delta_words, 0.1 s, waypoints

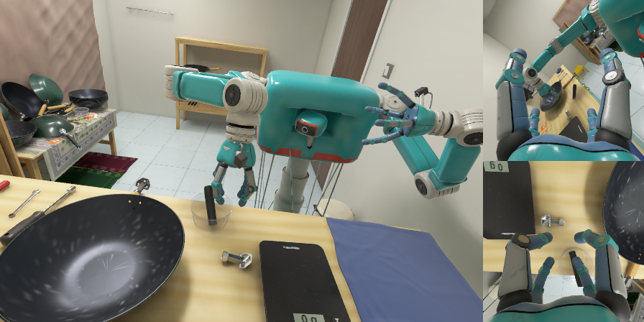R 17 330 434, -3 97 -25, -73 15 66, 48, tips 0 -31 123, 30 0 123, 0 30 123, -31 0 123. L 360 160 602, -96 7 29, 29 4 96, 126, tips 0 73 123, 73 0 123, 0 -73 123, -73 0 123. Camera 498, 6 48 87, 99 -12 0

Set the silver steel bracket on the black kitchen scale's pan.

R right 6 down 42 near 15 tipnear 7 cw 3 tipright 1 open 1t500501500i500500500m500500500r500500499 L right 0 tipaway 0
